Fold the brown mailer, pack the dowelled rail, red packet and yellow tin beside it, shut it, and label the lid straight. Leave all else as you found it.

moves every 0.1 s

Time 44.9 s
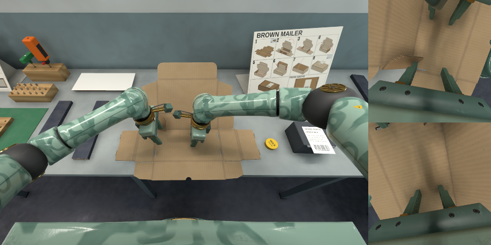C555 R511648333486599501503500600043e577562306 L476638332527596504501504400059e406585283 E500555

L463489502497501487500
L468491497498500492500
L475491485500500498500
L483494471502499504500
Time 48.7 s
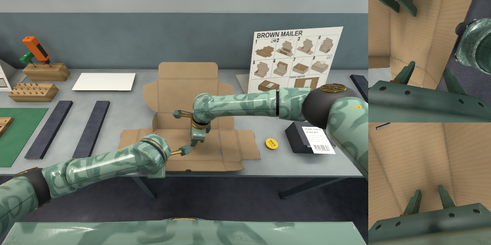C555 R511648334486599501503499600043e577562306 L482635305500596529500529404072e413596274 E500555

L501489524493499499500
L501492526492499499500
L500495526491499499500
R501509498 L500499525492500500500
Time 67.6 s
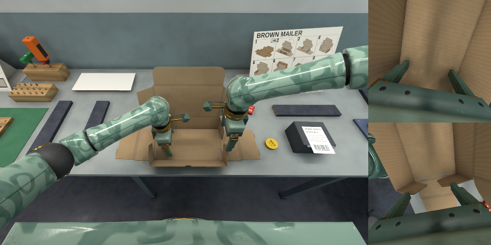C555 R541628326500600494501506600101e596534304 L489648329514599501499501400099e421590287 E500555

R500506506500500500488
R501507507501500500500
R501507507502500500488
R501508507503500500500
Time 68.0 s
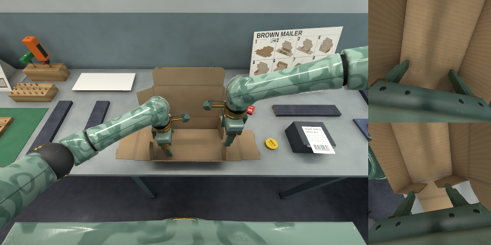C555 R541629329500600497501503600076e595535305 L489648329514599501499501400099e421590287 E500555

R500508507504500500489
R498512504503500500500
R495514501
R495514499
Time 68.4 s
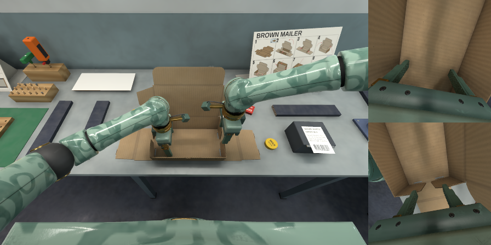C555 R539630330499600502501498600063e595536305 L489648329514599501499501400099e422590287 E500555

hold
hold
hold
R502515500498500499488 L499487500
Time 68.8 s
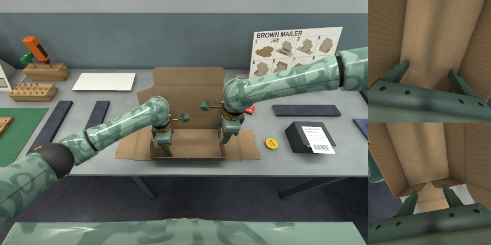C555 R539630330499600502501498600061e594536305 L489647329514599500499501400100e422590287 E500555

R502517500 L499465500499500500497
R502514500 L497452502
L493455501501500501469
L486466501502500502500
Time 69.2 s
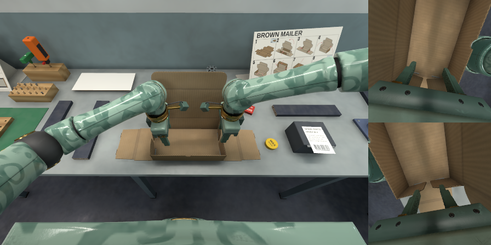C555 R538631330499600501501499600048e594536305 L486629328514599502499502400065e417583291 E500555

L479476501502499503466
L473484500503499504500
L471488500503499505464
L470492500503497504500
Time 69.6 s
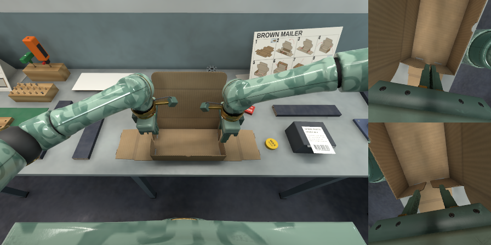C555 R539631330499600502501498600048e594536305 L475623328508599507500507400000e408578291 E500555

L469495501502492503500e478495490
L469500501501484502500e479497488
L469504501500476501500e480497487
L469507502499469500500
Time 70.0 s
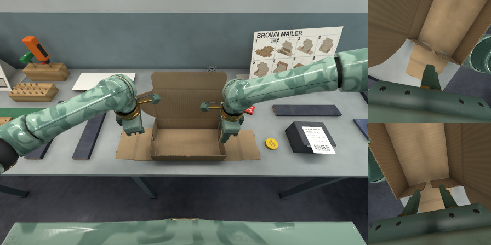C555 R538631330499600502501499600049e594536305 L462623327504599510527509404000e399576286 E500555

L469510502498465499500
L469511502498464499500
L469511502498464499500
L469511501498464498500
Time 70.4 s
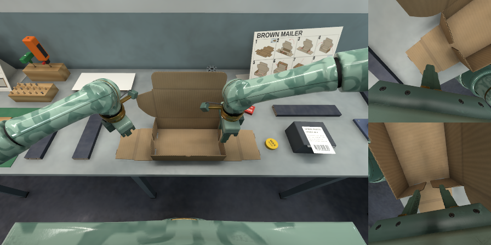C555 R538631330499600502501498600049e594536305 L449627328501600509572505430000e391574280 E500555

L469511501498464498500
L469510501498464499500
L470511502498465499500
L472516502498468499500
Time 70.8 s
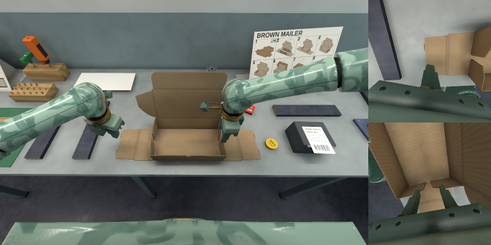C555 R538631330499600502501498600049e594536305 L436632328500600506597502475000e385572275 E500555

L476523501497473499500e496506488
L482533501496482500500
L487539501495490500500
L494531501
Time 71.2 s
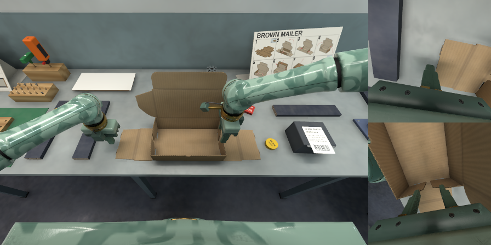C555 R538631330499600502501498600049e594536305 L428646328500600500600500499000e385576271 E500555

L499517501499499500500
L501508501
L502506501
hold
